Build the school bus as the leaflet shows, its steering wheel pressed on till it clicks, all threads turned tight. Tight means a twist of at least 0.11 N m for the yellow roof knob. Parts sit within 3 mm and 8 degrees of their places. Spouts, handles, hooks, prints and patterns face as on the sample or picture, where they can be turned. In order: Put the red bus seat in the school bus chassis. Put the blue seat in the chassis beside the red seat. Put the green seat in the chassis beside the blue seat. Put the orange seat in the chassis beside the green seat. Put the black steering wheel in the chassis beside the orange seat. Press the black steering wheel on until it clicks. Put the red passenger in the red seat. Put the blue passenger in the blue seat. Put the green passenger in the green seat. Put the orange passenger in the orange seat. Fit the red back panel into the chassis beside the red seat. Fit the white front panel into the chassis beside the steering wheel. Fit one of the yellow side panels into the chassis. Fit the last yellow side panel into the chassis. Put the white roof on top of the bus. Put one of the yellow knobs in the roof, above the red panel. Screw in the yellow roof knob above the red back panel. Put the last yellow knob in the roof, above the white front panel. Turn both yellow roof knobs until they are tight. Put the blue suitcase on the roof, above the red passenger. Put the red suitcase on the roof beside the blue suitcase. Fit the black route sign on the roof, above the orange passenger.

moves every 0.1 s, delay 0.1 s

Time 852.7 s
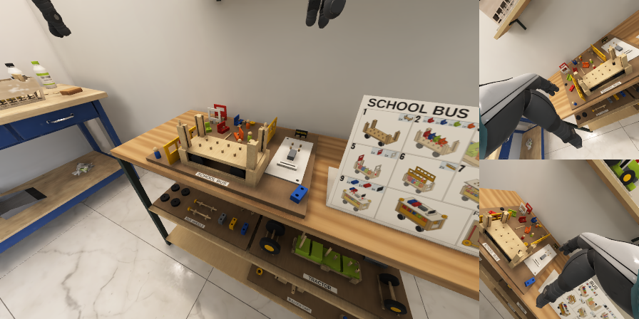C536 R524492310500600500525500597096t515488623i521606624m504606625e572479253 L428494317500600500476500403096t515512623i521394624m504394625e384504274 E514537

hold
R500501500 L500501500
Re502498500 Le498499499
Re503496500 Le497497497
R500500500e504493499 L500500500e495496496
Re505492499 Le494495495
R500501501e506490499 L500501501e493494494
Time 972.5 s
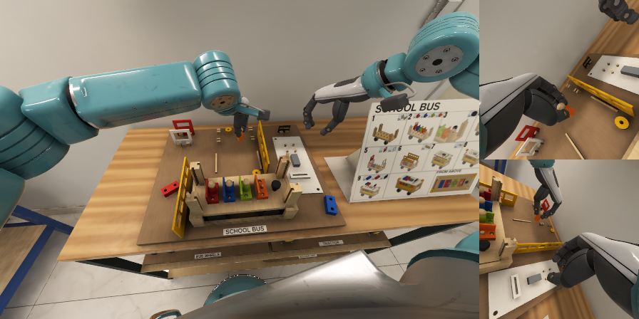C549 R553565335500600500433500575023t515528625i524566625m506566625e628531277 L503575342500600505478505403007t515465624i524443625m506444625e428529288 E484550

L521498450
L521501451
L519504456
L516506463
L511508472500499500500t501491498i499505499m499504498
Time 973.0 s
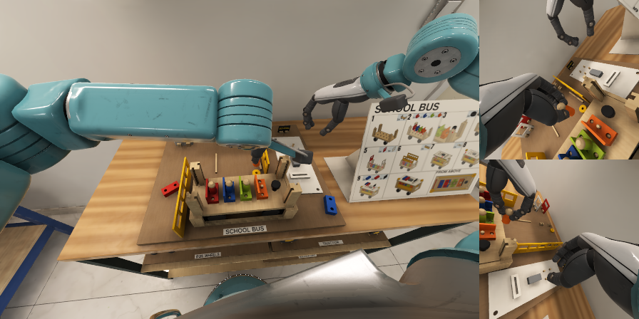C549 R553565335500600500433500575023t515528625i524566625m506566625e628531277 L513574316500600505478505402007t515465624i524443625m507444625e433527289 E484550

L507511482t501493498i499504499e511500501
L504509490e506501501
L502504496m500503499e504500500
Le501501500
hold
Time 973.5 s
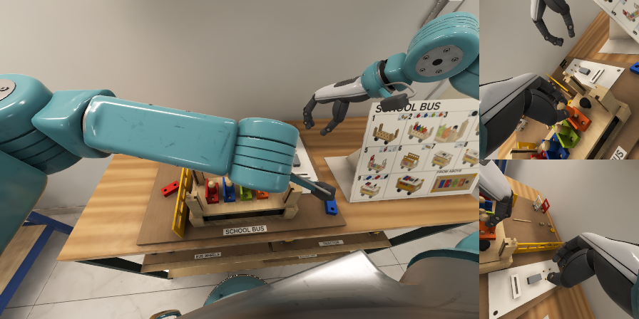C549 R553565335500600500433500575023t515528625i524566625m506566625e628531277 L517578307500600505479505402007t515465624i524443626m506444625e438528289 E484550

hold
hold
hold
hold
L500503499502500501500
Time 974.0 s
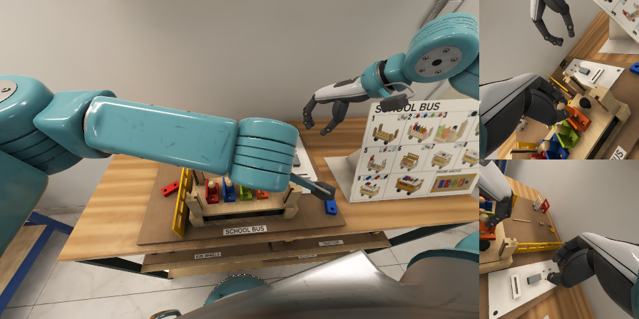C549 R553565335500600500433500575023t515528625i524566625m506566625e628531277 L517578307500600505479505402007t516465624i524443626m506444625e438528289 E484550

L500506499504500503500
L500509499
L499511499
L499510499
L500507500
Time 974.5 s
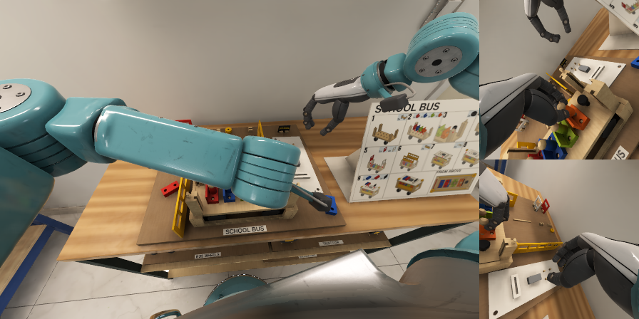C549 R553565335500600500433500575023t515528625i524566625m506566625e628531277 L516582307498600508479508402007t516465624i524443626m506444625e439529289 E484550

L501506500
L500506500e498510501
L499505500i498505498m500502499e498513501
L500503500e500512500
L500502500
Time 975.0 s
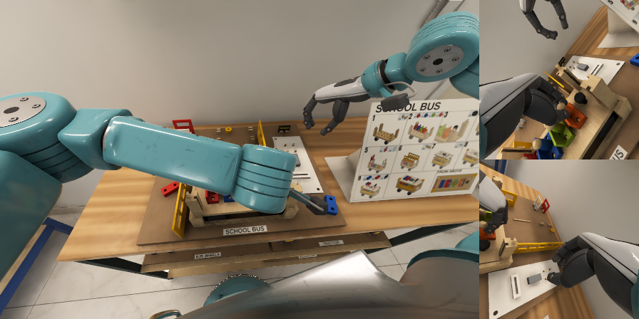C549 R553565335500600500433500575023t515528625i524566625m506566625e628531277 L516584306498600508479508402007t516465624i524443625m506445625e439533289 E484550

Lt500491497i499506498
Lt500490497m500503499
Li499507498
hold
hold
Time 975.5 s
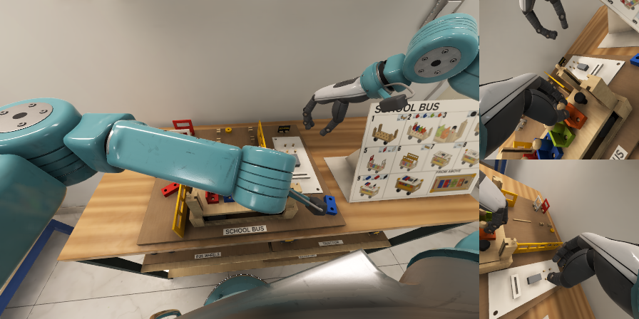C549 R553565335500600500433500575023t515528625i524566625m506566625e628531277 L516585307498600508479508402006t515465624i524443625m506445625e439535290 E484550

L500501500t500495499i499503499m500501500
L500500500t501500500i500499500m500501500
Lt500501500m500499500
Lt500502500i500498500m500498500
Lt500502500i500498500m500497500
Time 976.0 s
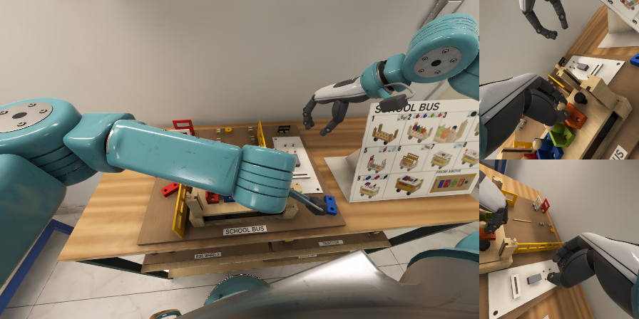C549 R553565335500600500433500575023t515528625i524566625m506566625e628531277 L516585307498600508479508402009t515467624i524441626m506444625e439535290 E484550

Lt500503500i500497500m500496500
Lt500509500i500491500m500488500
L500498500t499511500
L499492500t499511500
L497487502t498509500
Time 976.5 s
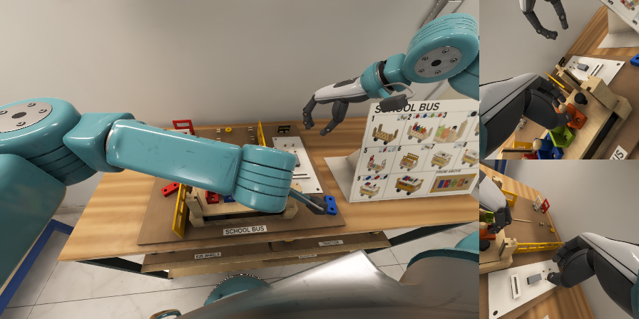C549 R553565335500600500433500575023t515528625i524566625m506566625e628531277 L516584307498600508479507402027t516475624i524433626m506433625e439535290 E484550

L489485512500499500500t499502500
L479486522500498500500t500497500
L470489531500497499500t500495500m501500500
L466492536500496499500
L464495538500496500500e469496493
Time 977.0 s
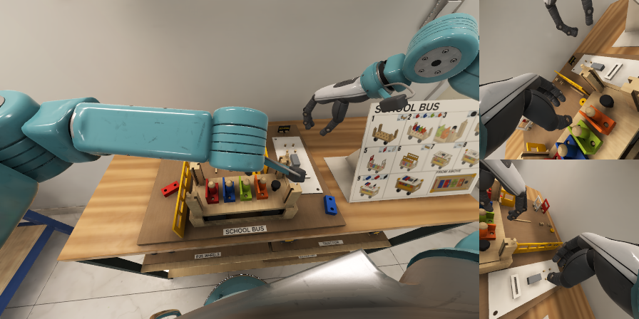C549 R553565335500600500433500575023t515528625i524566625m506566625e628531277 L507577317498600508483507402030t515477624i524432626m506431625e431532289 E484550

L464496538500496500500
L463497538500496499500
L463498538500496499500
L463500538500496500500
L464500538500496500500
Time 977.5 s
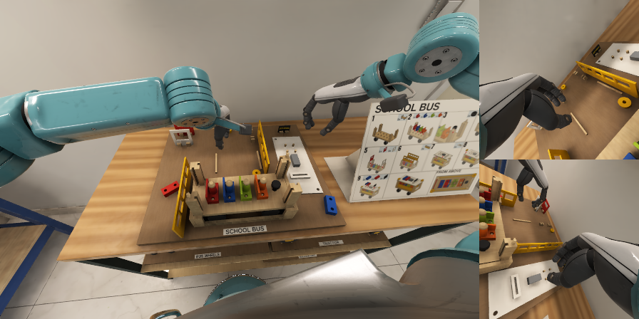C549 R553565335500600500433500575023t515528625i524566625m506566625e628531277 L487576337499600507490507401029t515476624i524432626m507431625e417532285 E484550

L464501538500495499500e490500496
L463501539500495499500
L463502539501496500500
L463503538501496500500
L464504538501496500500
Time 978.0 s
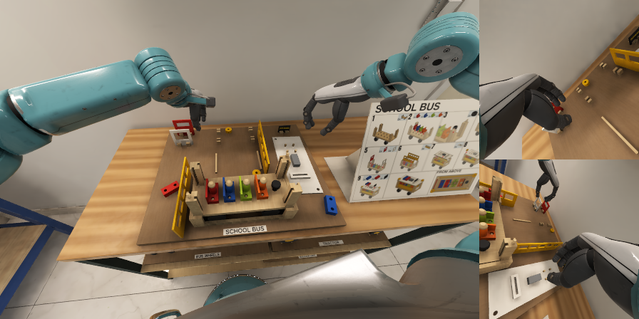C549 R553565335500600500433500575023t515528625i524566625m506566625e628531277 L468576358499600506498506400029t515476624i524432626m507431625e412533283 E484550

L464506538500496499500
L466508536500496499500
L468509534501496500500e514503505
L473511529501497500500
L479511523501498500500
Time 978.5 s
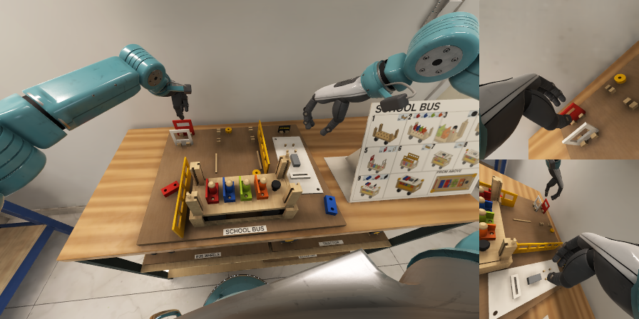C549 R553565335500600500433500575023t515528625i524566625m506566625e628531277 L450580377499600506505506400029t515476624i524431626m507431625e416536285 E484550

L486513516501498500500
L492511510
L496508504
hold
hold
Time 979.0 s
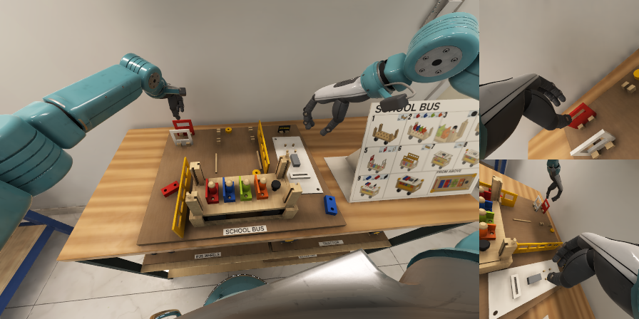C549 R553565335500600500433500575023t515528625i524566625m506566625e628531277 L444586383500600507507507400029t515476624i524431626m507431625e423539287 E484550

hold
hold
L501507500t500495500i500506499m500504500
L501515501
L501517501i500506500m500504501
L500515500t500496500i500504500m500504500
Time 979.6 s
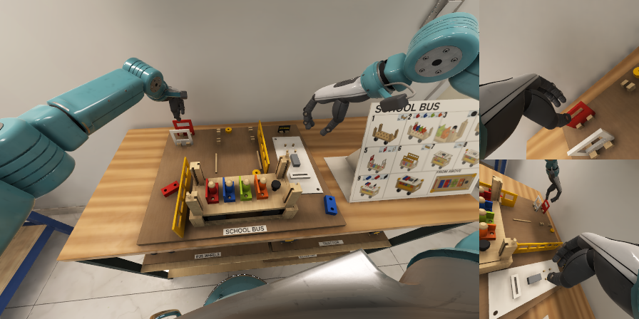C549 R553565335500600500433500575023t515528625i524566625m506566625e628531277 L444589384499600507507507401022t515472624i524436625m507434625e423541287 E484550

L500512500t500496500i500504500m500505500
L500509500t500496500i500505500m500505500
Lt500496500i500505500m500505500
Lt500496500i500505500m500505500
L500500500t500496500i500505500m500505500
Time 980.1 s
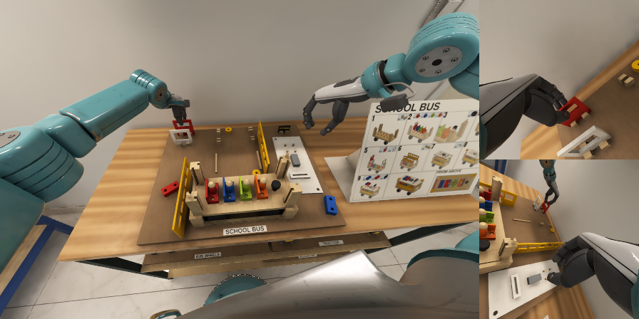C549 R553565335500600500433500575023t515528625i524566625m506566625e628531277 L444594384499600507507507401010t515467624i524443625m507441625e424544287 E484550

Lt500496500i500505500m500505500
Lt500495500i499504500m500505500
Lt500497499i499502499m499501499
Lt500496498
hold
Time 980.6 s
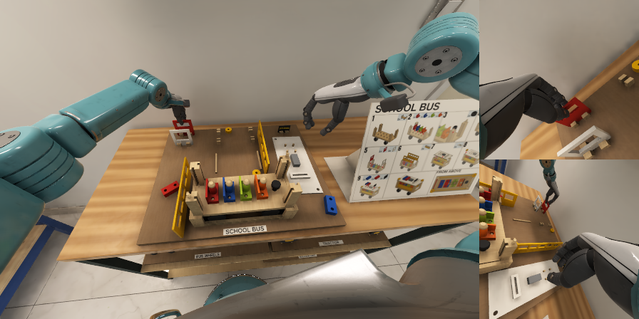C549 R553565335500600500433500575023t515528625i524566625m506566625e628531277 L444594384499600507507507401002t515464625i524447626m507446626e424544287 E484550

hold
hold
L500496500
L500491500
L500486500
